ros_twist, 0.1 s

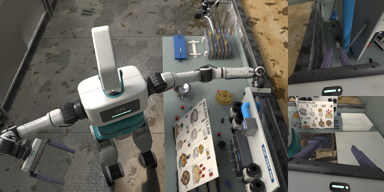R 330 -308 307, 41 71 -58, 84 -54 -7, 128. L 366 711 110, 72 -41 -56, -49 -87 0, 26. Base. Camera 868 -115 1327, -59 20 -79, 38 93 -5

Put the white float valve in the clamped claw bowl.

right_twist: {linear: {x: 0.000, y: 0.000, z: 0.000}, angular: {x: 0.00, y: 0.00, z: 0.00}}
right_gripper: {position: 0.128}
left_twist: {linear: {x: 0.137, y: -0.064, z: -0.025}, angular: {x: -0.11, y: -0.09, z: -0.01}}
left_gripper: {position: 0.026}
cmd_vel: {linear: {x: 0.000, y: 0.000}, angular: {z: 0.00}}
